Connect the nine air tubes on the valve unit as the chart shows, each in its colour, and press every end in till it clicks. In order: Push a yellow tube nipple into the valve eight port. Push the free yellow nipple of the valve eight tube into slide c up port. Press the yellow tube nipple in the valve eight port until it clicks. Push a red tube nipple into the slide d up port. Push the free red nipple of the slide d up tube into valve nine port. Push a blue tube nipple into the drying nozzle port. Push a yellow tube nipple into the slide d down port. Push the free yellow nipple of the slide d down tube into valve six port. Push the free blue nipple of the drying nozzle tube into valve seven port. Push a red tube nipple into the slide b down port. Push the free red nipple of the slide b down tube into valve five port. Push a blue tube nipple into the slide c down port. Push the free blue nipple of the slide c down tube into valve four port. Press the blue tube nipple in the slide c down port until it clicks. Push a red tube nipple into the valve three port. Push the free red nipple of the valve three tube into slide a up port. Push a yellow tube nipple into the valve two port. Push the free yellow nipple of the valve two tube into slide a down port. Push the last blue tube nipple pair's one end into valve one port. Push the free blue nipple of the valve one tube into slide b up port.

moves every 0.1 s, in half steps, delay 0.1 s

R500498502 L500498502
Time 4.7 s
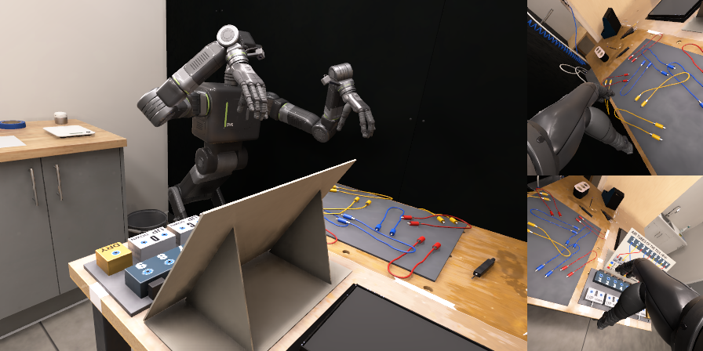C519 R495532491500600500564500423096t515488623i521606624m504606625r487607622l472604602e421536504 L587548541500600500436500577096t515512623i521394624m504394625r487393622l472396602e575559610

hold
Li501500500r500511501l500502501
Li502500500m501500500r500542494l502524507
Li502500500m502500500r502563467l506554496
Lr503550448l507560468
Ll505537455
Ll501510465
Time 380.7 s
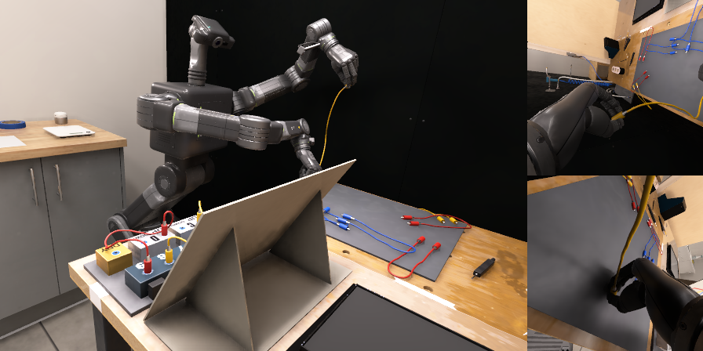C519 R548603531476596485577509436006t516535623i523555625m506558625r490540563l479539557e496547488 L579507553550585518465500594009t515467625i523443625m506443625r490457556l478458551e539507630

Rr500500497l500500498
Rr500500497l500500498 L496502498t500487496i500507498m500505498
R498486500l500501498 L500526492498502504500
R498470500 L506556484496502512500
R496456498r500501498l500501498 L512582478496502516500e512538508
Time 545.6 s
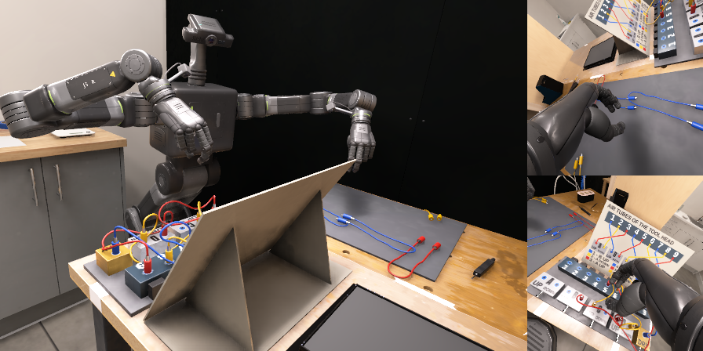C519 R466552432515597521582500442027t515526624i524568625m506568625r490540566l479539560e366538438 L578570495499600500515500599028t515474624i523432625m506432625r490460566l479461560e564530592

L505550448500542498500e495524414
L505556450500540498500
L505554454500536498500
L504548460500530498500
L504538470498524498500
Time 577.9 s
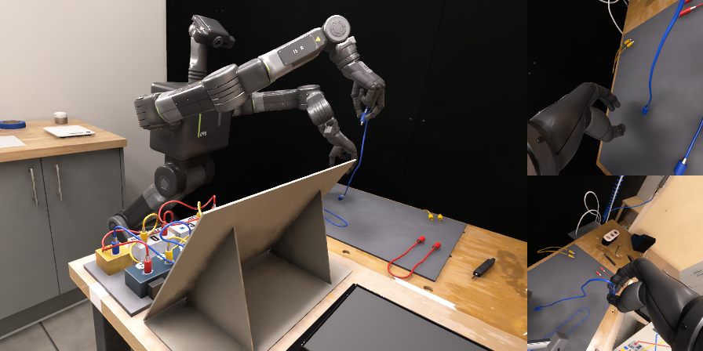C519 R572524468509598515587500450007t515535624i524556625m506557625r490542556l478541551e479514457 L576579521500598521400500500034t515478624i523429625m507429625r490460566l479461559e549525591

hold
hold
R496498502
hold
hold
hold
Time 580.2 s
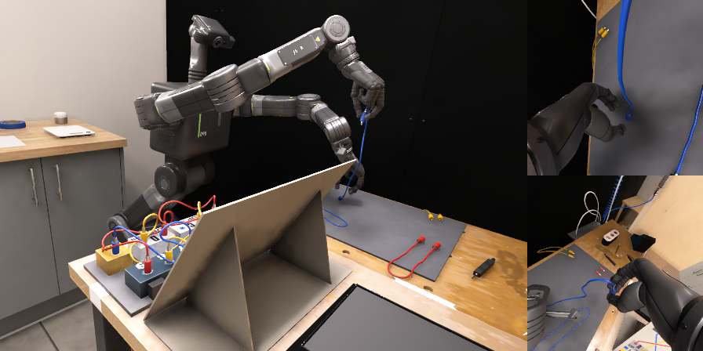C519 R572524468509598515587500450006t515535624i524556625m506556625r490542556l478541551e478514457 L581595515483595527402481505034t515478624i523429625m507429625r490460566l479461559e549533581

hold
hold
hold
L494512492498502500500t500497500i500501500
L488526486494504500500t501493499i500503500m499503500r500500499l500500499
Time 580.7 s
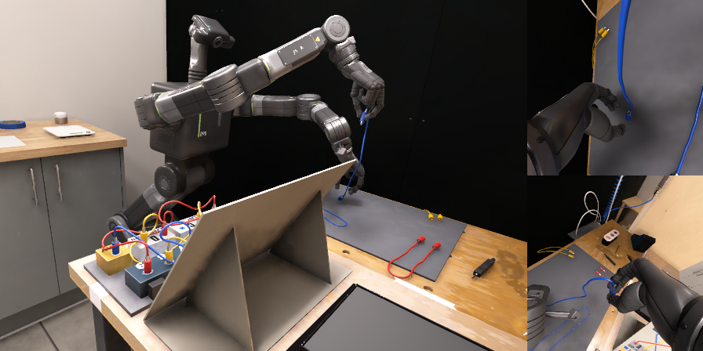C519 R572524468509598515587500450006t515535623i524556625m505556625r490542556l478541551e478514457 L581595515483595527402481505034t515478624i523429625m507429625r490460566l479461559e549533581

L488534488t500498500i500501500m500501500r500501500l501500500
L494528498t500494499i500503499m500503499r500500499l500500499
L496518502t500502500i501500500m500500501r500500501l500500501
hold
L498498500m500499501
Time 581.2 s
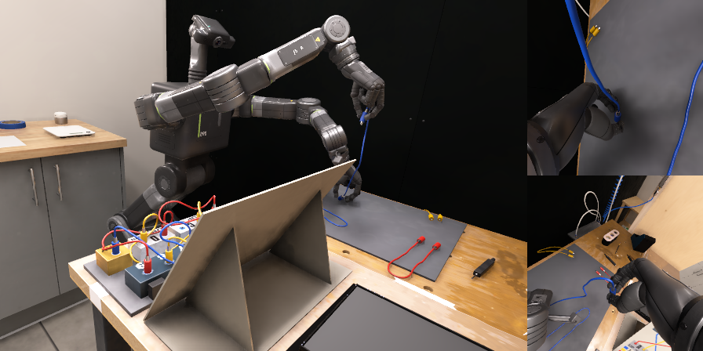C519 R572524468509598515587500450006t516535623i524556625m505556625r490542556l478541551e478514457 L580602513483595525402481507027t515473624i524431625m506431625r490460566l479461559e549537581

Lt500499500i500502500m500503499
Lt500496500i500505500m500506499
Li500505500
Lt500497500i500505500m500504500
Lt500497500i500505500m500504500
Lt500497500i500505500m500504500
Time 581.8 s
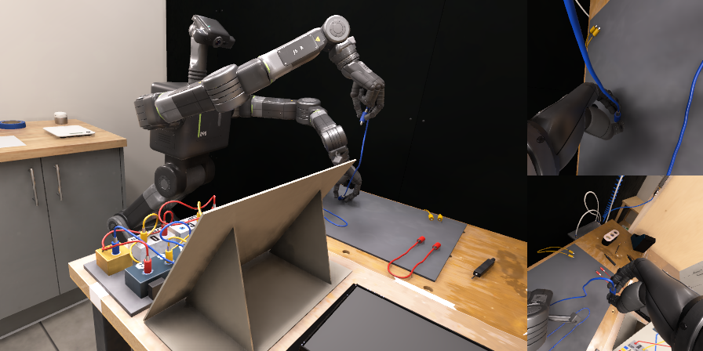C519 R572524468509598515587500450006t516535623i524556625m505556625r490542556l478541551e478514457 L580602513483595525402481507020t515471624i524436625m506437625r490460566l479461560e549538581

Lt500497500i500506500m500504500
Lt500497500m500504500
Rt500512496m500493497 Lt500497500m500504500
Lt500499500
Lt500496499i499503499m500501499r500500499l500500499
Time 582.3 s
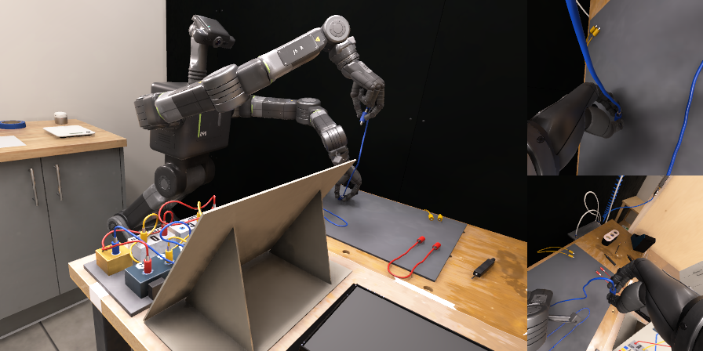C519 R572524468509598515587500450006t516535623i524556625m505556625r490542556l478541551e478514457 L580602513483595525402481507010t515468624i524443626m506442625r490460566l479461560e549538581

Lt500490497i498506498m500503498r500500497l500500497
Lt501486495i498507497m500505497l501500497
Lt501487496r500500497
Li499507497m499506497r500500497l501499497
Lr500500497
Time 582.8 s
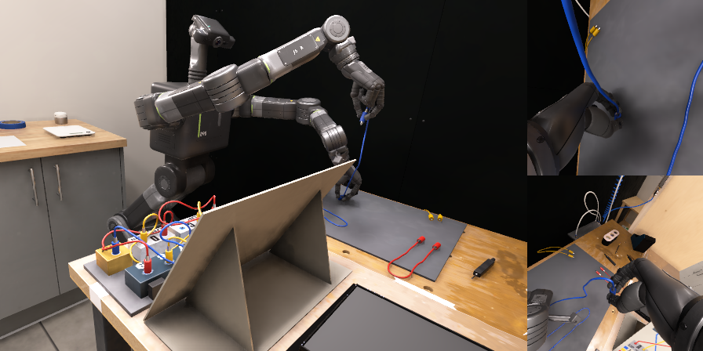C519 R572524468509598515587500450006t515535623i524556625m505556625r490542556l478541551e478514457 L580602513483595525402481507007t515466624i523444625m507443625r490460563l479461557e549538581

Li499507498r500500497l500500498
Lm500506498r500500497l500500498
hold
Lr500499497l500499498
R488500502498498500500 L498480502
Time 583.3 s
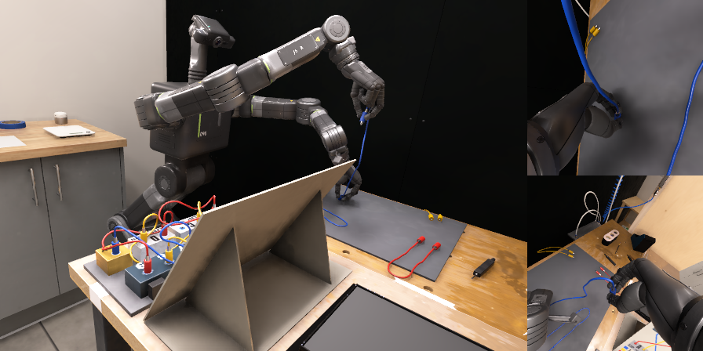C519 R572524468509598515587500450006t515535623i524556625m505556625r490542556l478541551e478514457 L580602513483595525402481507007t515466624i524445625m506443625r490460559l479460553e549538581

R468506506494492502500 L498448502
R448514511492486502500 L490418506498506498500r499499499l500499499
R434518513490482502500 L472404514498518498500e502448536
R428520515488480502500 L458404520496530496500e503442554
R426520517488480504500t499512497 L452412527494536494500r500498499e503454562
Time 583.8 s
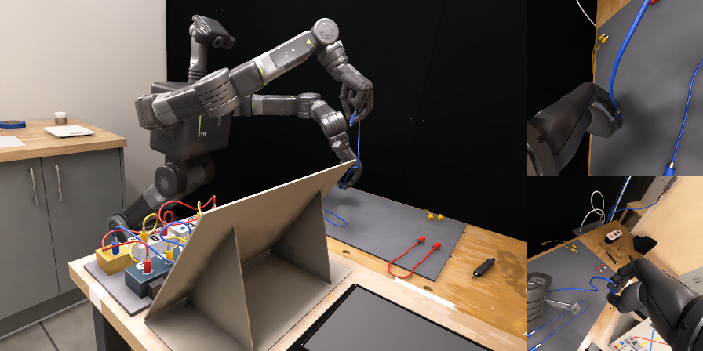C519 R563527470507599510590498457006t516535623i524556625m505556625r490542556l478541551e473518449 L578589515485596524402482512007t515466624i524445625m506443625r490459557l478458551e549531585

R426522517488478504500 L450422531494538496500e501462566
R426524517488478506500e458512462 L452428531494538496500e499470562
R426524517486478506500 L450432529494538496500e497476564
R426522517486478504500 L448432529494538494500e493474560
R426522515488480504500 L450434529494538496500
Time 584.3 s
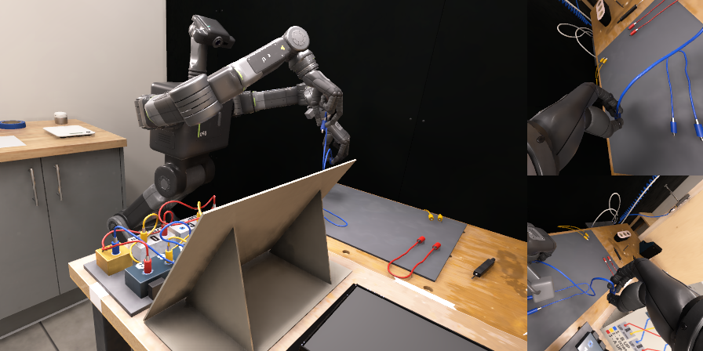C519 R544533473503600499597497475006t515535624i524556625m505556625r490542556l478541551e462521438 L566569521498598522411488544007t515466624i524445625m506443625r490457556l478458551e549521602

R424524515488480504500 L450436529494538496500
R430520515488480504500 L450432529494538496500
R434520515490480504500 L450436531494536494500
R442516513490484504500 L454440529494534496500
R452512511492486504500t499511496 L460448524494530496500
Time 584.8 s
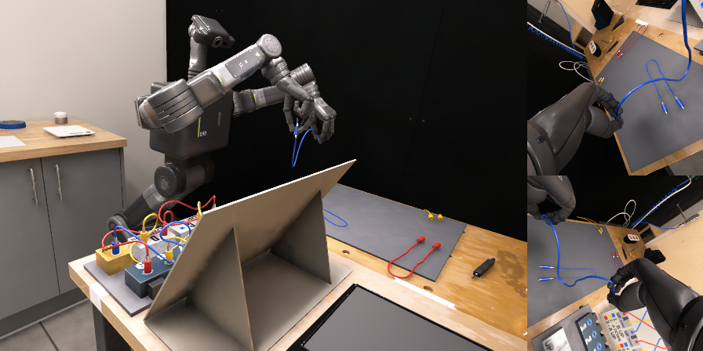C519 R527539477501599489600498493006t515535624i524556625m505556625r490542556l478541551e453525432 L554553529510598515430496572007t515466624i524445625m506443625r490457556l478458551e547516616

R462512508494488504500 L466456518496526498500
R466510506494490502500 L474464516498520498500
R476506504 L482476510498514500500
R486500502 L490488506
R496498502500500502500t500512496i498494498 L496496502
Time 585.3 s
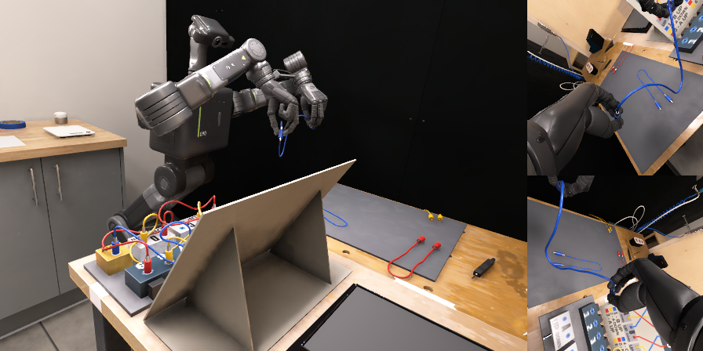C519 R517542478501598483600500503006t515535624i524556625m505556625r490542556l478541551e448527429 L547543533515598509447500585007t515466624i524445625m506443625r490457556l478458551e544515624

hold
hold
hold
B500497499
B498489493
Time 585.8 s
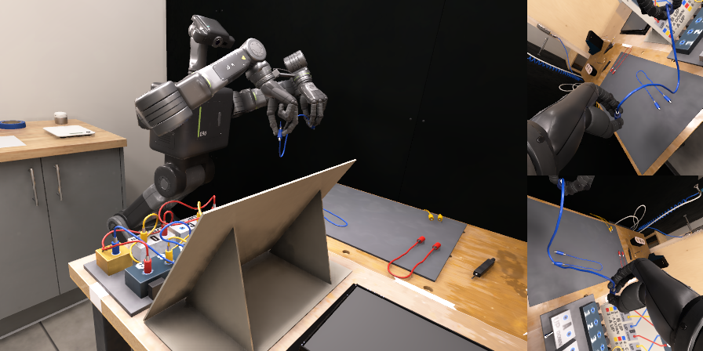C519 R517542478500598483600501503006t515535624i523556625m505556625r490542556l478541551e448526429 L547542533514599509447500585007t515466624i524445625m506443625r490457556l478458551e544515624

B495475485
B493462477
B491451472
L490496490502500498500 B489444467
B488440465
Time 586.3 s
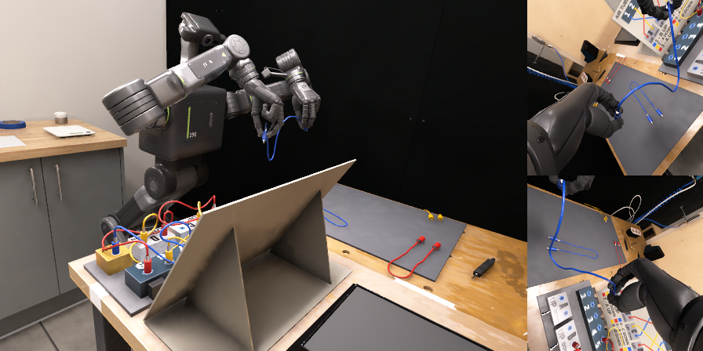C519 R503542463499598482600501497006t515535624i523556625m505556625r490542556l478541551e430527417 L536542516515599508453500588007t515466624i524445625m506443625r490457556l478458551e539514605

B488441465
B489445467
L502498506 B490453471
B493463478
B495475486
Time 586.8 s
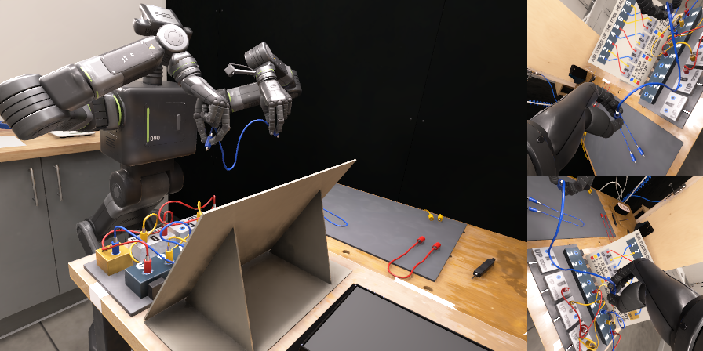C519 R471542432497599483599500485006t515535624i523556625m505556625r490542556l478541551e395526397 L509542481516598507463500593006t515466624i524445625m506443625r490457556l478458551e524515571

hold
hold
hold
hold
Lt502488496m499507497
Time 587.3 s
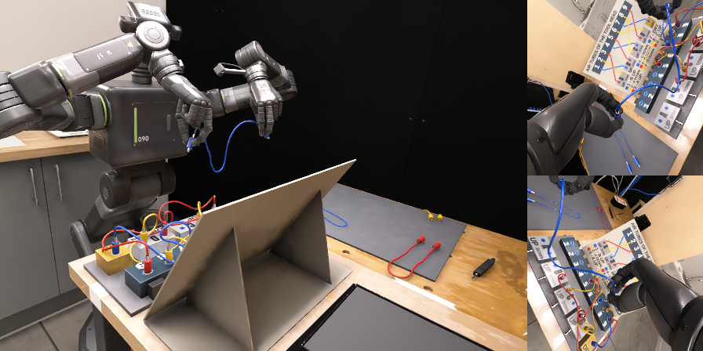C519 R465542428496598483598501482006t515535624i523556625m505556625r490542556l478541551e388526393 L505542476516599506466500594006t515466624i524445625m506443625r490457556l478458551e521515565

hold
hold
hold
R500498504
hold
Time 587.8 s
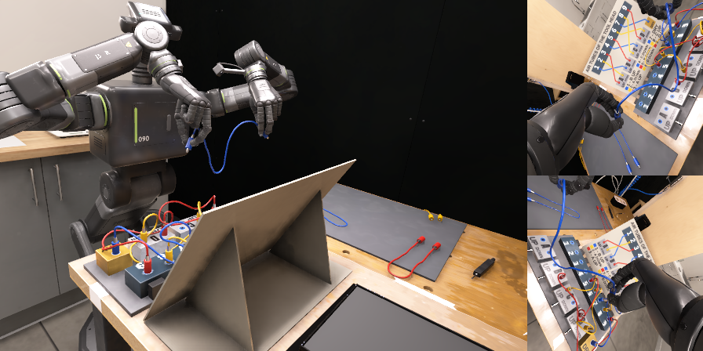C519 R464542427496598483598500482006t515535624i523556625m505556625r490542556l478541551e387526393 L504542475516598506466500594006t516466624i524445625m505444625r490457556l478458551e521515564

hold
hold
R506506488498496492500 L494512476496500510500
R516516474498492482500 L489526452492500520500
R522528460498490476500 L487540430490500528500
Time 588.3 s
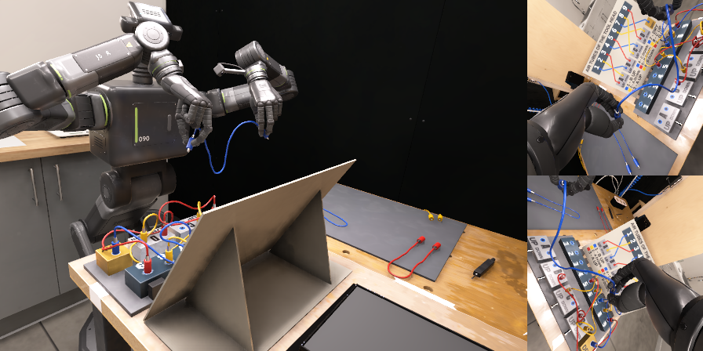C519 R465543427498598482599499483006t515535624i523556625m505556625r490542556l478541551e386527393 L504543473514599505466500594006t516466624i524445625m505444625r490457556l478458551e521515563

R525532454498488472500 L485544420488500532500
R525532452496488470500 L483546414486500534500
R527532452496488468500 L481548416486500534500
R527532454496486468500 L483548418486500532500e503542450
R527534454496486468500 L483550418486500534500
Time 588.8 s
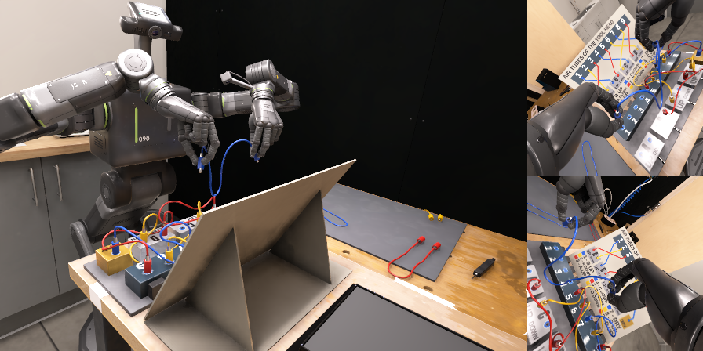C519 R473551415523595481597475493006t515535624i523556625m505556625r490542556l478541551e374540390 L499555453486599496466499594006t516466624i524445625m505444625r490457556l478458551e523525551

R527534454498488470500 L485554418484500534500
R527534454498488470500 L485560420486500532500
R529532456496488470500 L487568430488498528500
R527532456496488470500 L487574442488498524500
R524526464498488474500 L494572468492500514500t500488496m501506497
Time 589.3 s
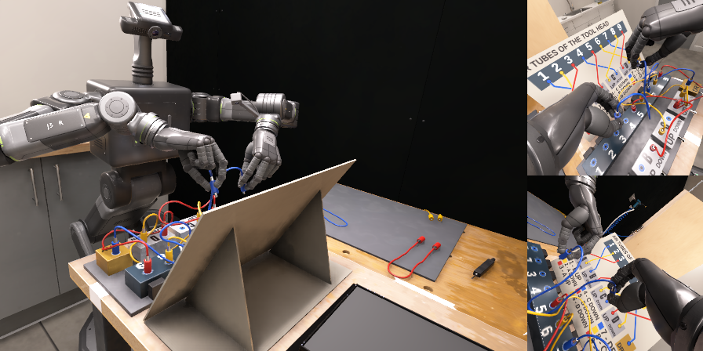C519 R481559402549585482587451505006t515535624i523556625m505556625r490542556l478541551e363552392 L494569432459590486466499594006t516465624i524445625m505444625r490457556l478458551e523539538

R518522470498490478500 L498566488496500506500e496538496
R516516480498494484500 L500554502
R512514484498496488500 L500544504
R508506492500496492500 L500524504
L500508502
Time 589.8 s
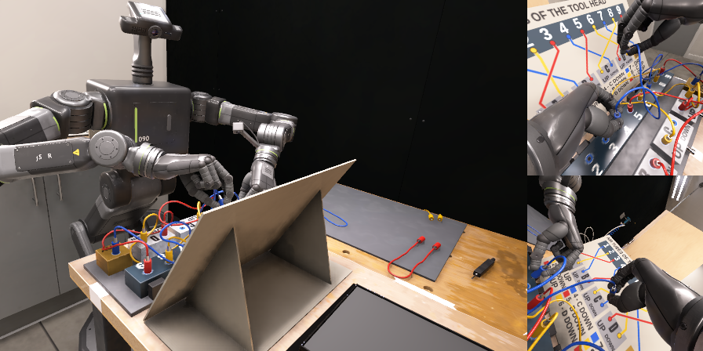C519 R486565395564575485577437513006t515535624i523556625m505556625r490542556l478541551e360557393 L493585427453587483466500594006t515465624i524445625m507444625r490457556l478458551e522549536

R500496502500500498500
hold
hold
hold
hold
hold
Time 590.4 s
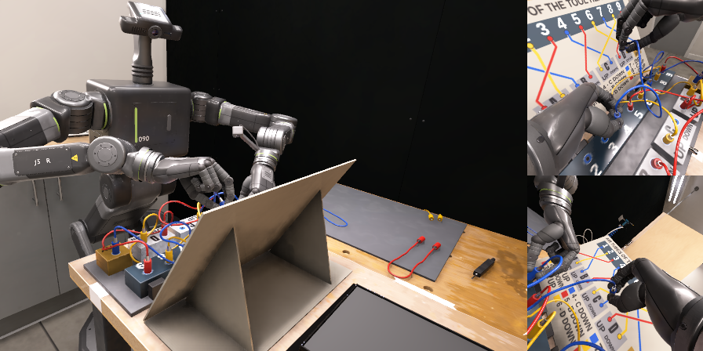C519 R487565394566574485575435513006t515535624i523556625m505556625r490542556l478541551e360557393 L493587427453587483466500594006t515465624i524445625m507443625r490457556l478458551e522550536

R502496506
hold
hold
hold
L500506502494496500500
L498512502490494500500
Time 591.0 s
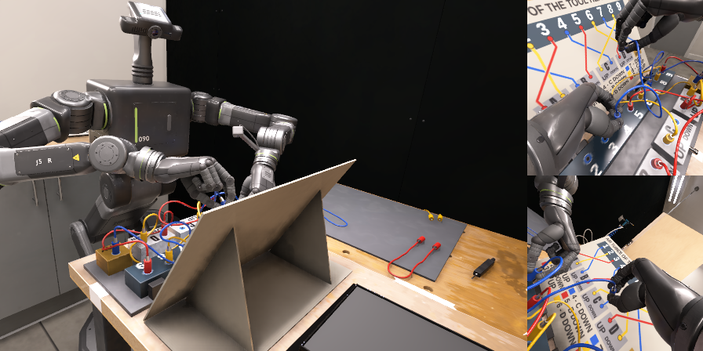C519 R487565394566574485575435513006t515535624i523556625m505556625r490542556l478541551e360557393 L493587427453587483466500594006t515465624i524445625m507443625r490457556l478458551e522550536

L498516504
L498512504496500500500
L500510502498500500500
L500508502
L498506502
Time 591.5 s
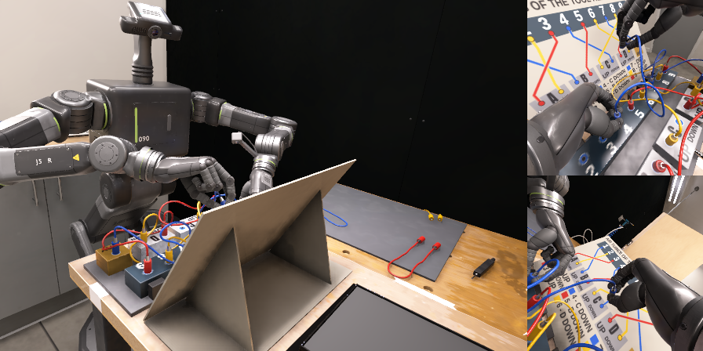C519 R487565394566574485575435513006t515535624i523556625m505556625r490542556l478541551e360557393 L493590427454586478464505593006t515465624i524445625m507444625r490457556l478458551e522553538

hold
hold
hold
L500506504t502482494i498509497m499510495
L498510506t502478492i497511496m499511494
L500512502506500502500t502477491i497512495m498512494
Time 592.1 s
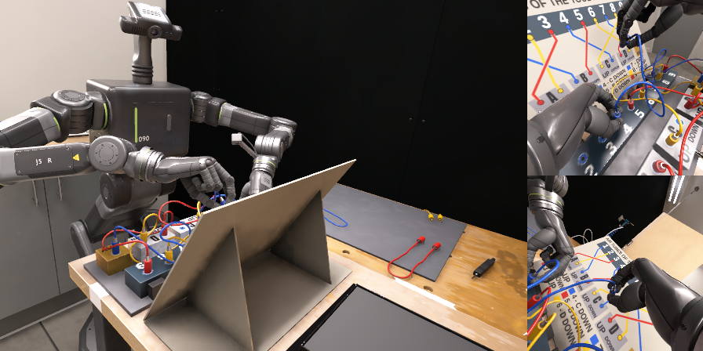C519 R487565394566574485575435513006t515535624i523556625m505556625r490542556l478541551e360557393 L493591427454586477463505593006t516465624i524445625m507444625r490457556l478458551e522554538

L502512500512500506500
L504514502506500512500
L506518506496500516500
L504518512486500508500
L498518516482500496500
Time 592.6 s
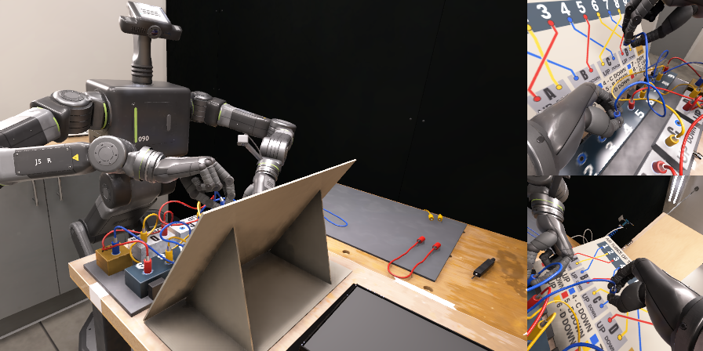C519 R487565394566574485575435513006t515535624i523556625m505556625r490542556l478541551e361557393 L494592426447582478463501593004t517464623i524445625m504444624r490457556l478458551e521556538

L492516514486500484500t499480492i497513495m501512494e504506524
L488516510496498478500e504492508
L486514502508498478500
L486514496518500482500
L492514492524500494500t499482493i496514494m500515492
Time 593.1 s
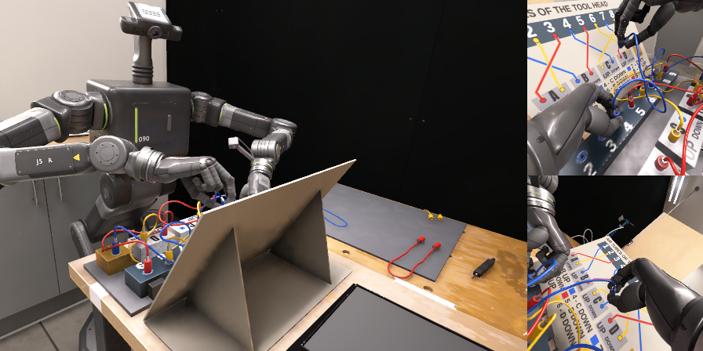C519 R487565395566574485575435513006t515535624i523556625m505556625r490542556l478541551e361557393 L493593427459587472464513592004t517462623i525445626m506442625r490457556l478458551e522556541

L498510492526500506500
L502510496518500516500
L504510498508500522500t499480492i496511495m498514493
L504510504496500518500
L504512510486500510500
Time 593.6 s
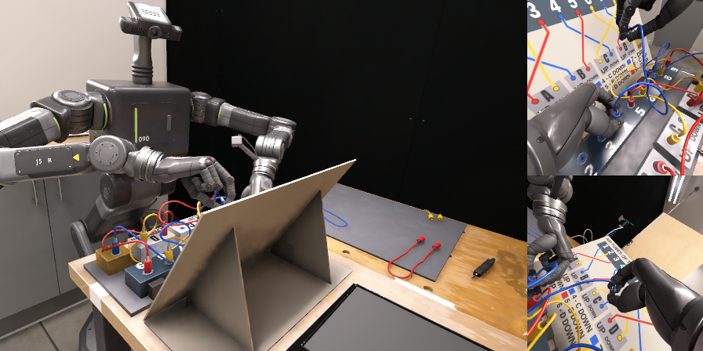C519 R487565394566574485575435513006t515535624i523556625m505556625r490542556l478541551e361557393 L493593426451586484464497593005t516465623i524447625m507444624r490457556l478458551e521553535

L500512510488498498500
L496512508494498490500
hold
hold
hold
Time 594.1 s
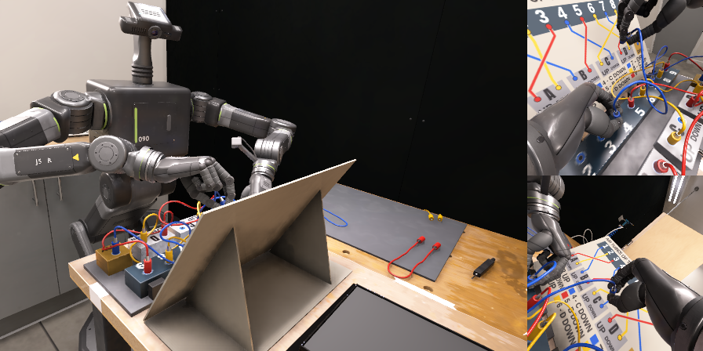C519 R487565394566574485575435513006t515535624i523556625m505556625r490542556l478541551e361557393 L493593427454585477463505593005t515464623i523446625m507443624r490457556l478458551e521556538

L498508504t500489497i499505498m499507497
L498504504t500499500i500500501m500501500
L498502504t500501500i500499500m500499500
L498500504t500501500i499499500m500498500
L498498504t500502500i499499499m500497500
R496498506500500502500 L498492504t500502500i500498499m500497500
R488498516508500508500e496486498 L502472506t499508500i500489499m500492500r500502504l501502502
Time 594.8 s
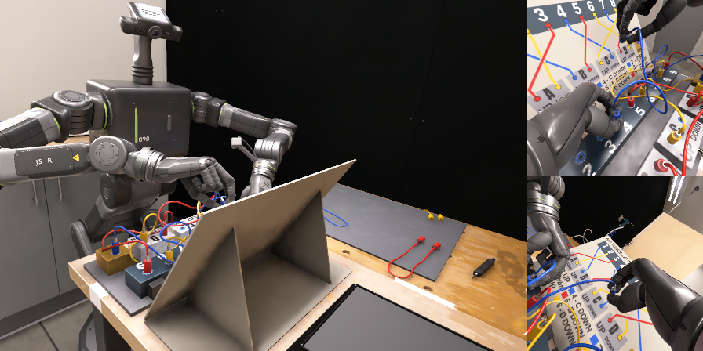C519 R487565394566574485575435513006t515535624i523556625m505556625r490542556l478541551e360557393 L493593427453586478463504593011t516467624i523443625m507440625r490457556l478458551e521555538

R478498526518502516500e492478498 L508450508t499506500i500487499m500492500r500501503l501502503e506470504
R470498536524502522500 L512422510498500498500i500491500m500495500r500502507l500502505e508454508
R464500540528502526500 L510408512498500496500t500501501i500498501m500499501l500501504
R462502542530502528500 L504412514492498486500m500500501r500500504
R464502542530502528500 L498430518484496478500r500500502l501500502
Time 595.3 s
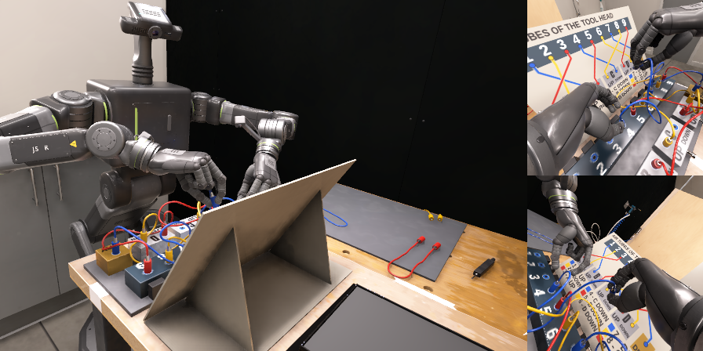C519 R480566402553585499585447501006t515535624i523556625m505556625r490542556l478541551e358553392 L495577428455586476463506593027t515474624i524431625m507433625r490459563l478461557e523548540

R464502542530500528500 L494454520480494472500i500501500r500500502
R464502542530500526500 L492470520480494472500l500500502
R462502542530502528500 L490482518480494470500r500500502
R462504542530502528500 L488488516480494470500
R464508540530502528500 L486492516480494470500
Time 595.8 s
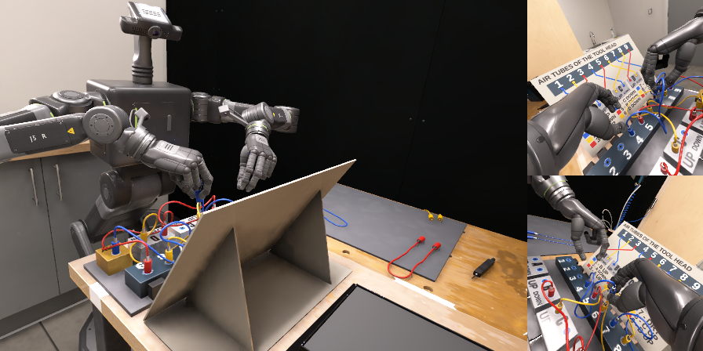C519 R470568413531592523595471488006t515535624i523556625m505556625r490542556l478541551e357550392 L495568432479589459463531587026t515474625i523432626m507433626r490459566l478461559e524543546

R464514540530502528500 L486494518480494472500
R464522540530502528500 L488494518480494472500
R466534538528500526500 L488494516480494472500e498526508
R474554530520500518500 L488494514482494476500e498522506
R486568518510500510500 L490494512484496480500
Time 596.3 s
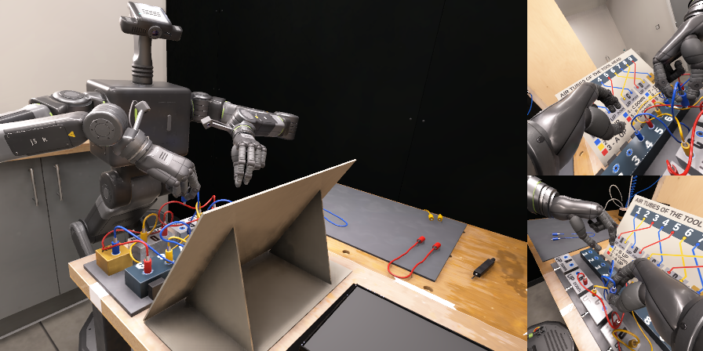C519 R460574424511588546598497483006t515535624i523556625m505556625r490542556l478541551e356550392 L492566435503582443469555578026t515474625i523432626m507433626r490459566l478461559e524550549

R494564508504500504500 L494496510488496484500
R498550502t502513496 L496498508492496486500
R500528500 L496498504496498492500
hold
hold
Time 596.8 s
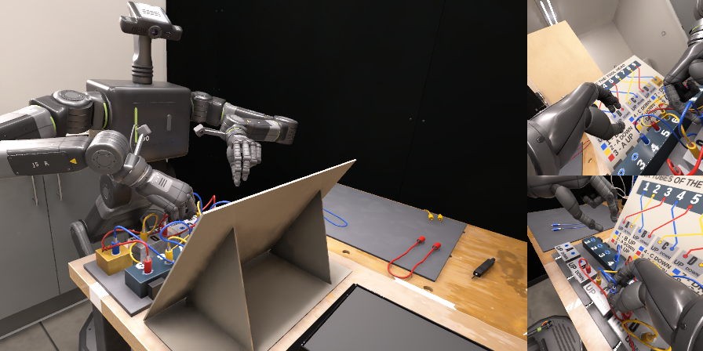C519 R459587425509587549598500483006t515535624i523556625m505556625r490542556l478541551e354554393 L492566436514577437474564572026t515474625i523432626m507433626r490459566l478461559e524554550

Rt501511496m500494497 L500498504
Rt500509498i499496499m501495498r500501499
hold
R498498504t500509497
R498504506496504494500i499495498m499494498
R498512506492506490500t500509497m499494498
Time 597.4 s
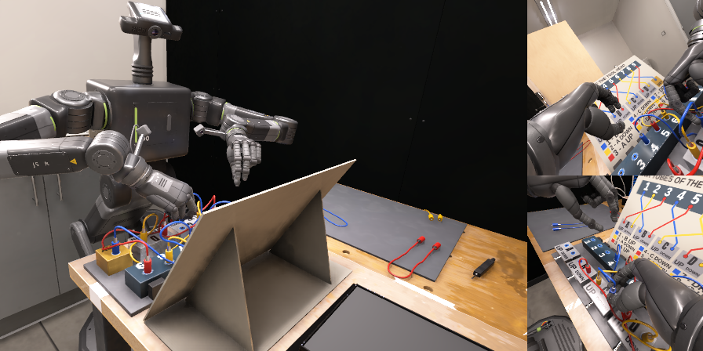C519 R459587425509587549598500482007t515535624i523556626m507556626r490543556l478541551e354554393 L492566436514577437474564572026t515474625i523432626m507433626r490459566l478461559e524554550

R498514506494506492500
R498510504498502496500
R498510502
R500510502
hold
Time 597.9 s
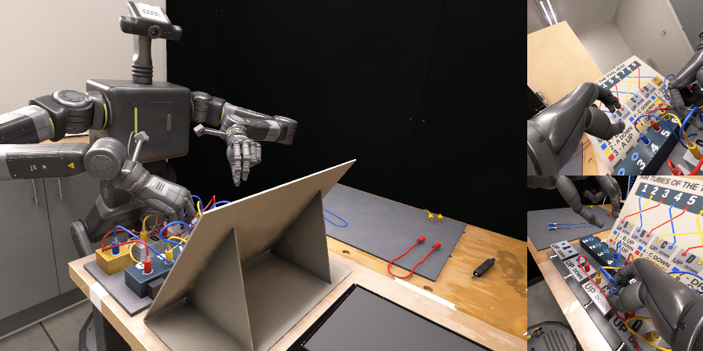C519 R459590425515588546598494480006t516535624i523556625m506556626r490543556l478541551e351555394 L492566436514577437474564572026t515474625i523432626m507433626r490459566l478461559e524554550

Rt500511497i499495498
Rt500512496i499494498m500494497
hold
hold
R498504504t501518494i498491497m500490496r500500501
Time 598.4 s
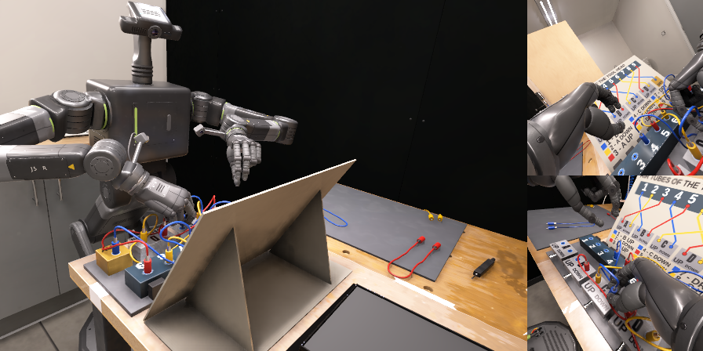C519 R459591425515588546598494480005t516535624i524555625m506556625r490543556l478541551e351555394 L492566436514577437474564572026t515474625i523432626m507433626r490459566l478461559e524554550

R498508504500500502500t502524490i497488495m499487493e500494498
R500510502502500508500t502525490
R504514504500500512500r499500500
R504514508492500510500
R500514514484500506500
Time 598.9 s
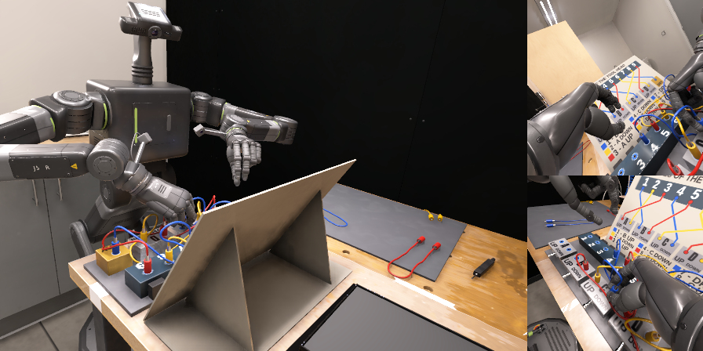C519 R460591425511588545598498479002t518538623i523556625m505555625r490543556l478541551e353554394 L492566436514577437474564572026t515474625i523432626m507433626r490459566l478461559e524554550

R492516514486498494500
R488518512492498484500
R484520506504498480500
R486520502514498484500
R492520498522498496500
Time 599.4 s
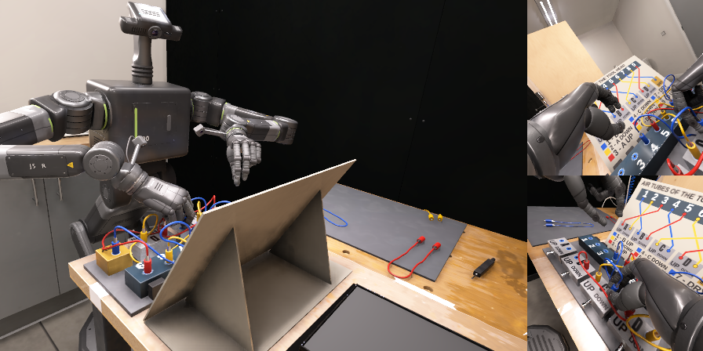C519 R459592425521589540597486480000t520542622i524557626m504556625r490543556l478541551e349554395 L491566436514577437474564572026t515474625i523432626m507433626r490459566l478461559e524554550

R498518496524498506500
R504516498520498518500
R508514504510498524500
R510512510496498526500
R508512516486498522500
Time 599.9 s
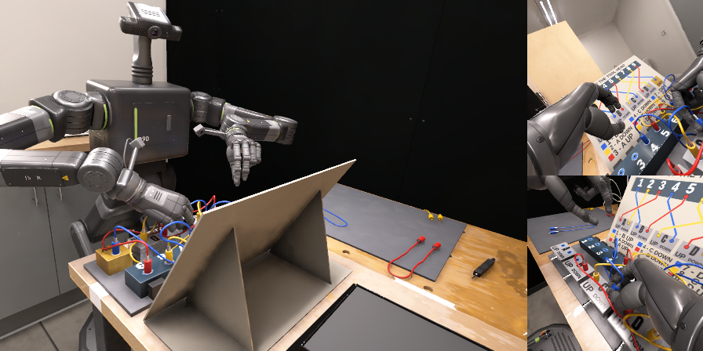C519 R459593424514584553598497479000t523543622i524558626m504554624r490543556l478541551e350556395 L492566436514577437474564572026t515474625i523432626m507433626r490459566l478461559e524554550

R500512518482500508500
R494512518484500494500
R490510508492500488500t492513494m501496498r500500499
R490510502502500490500
R492508500506500496500
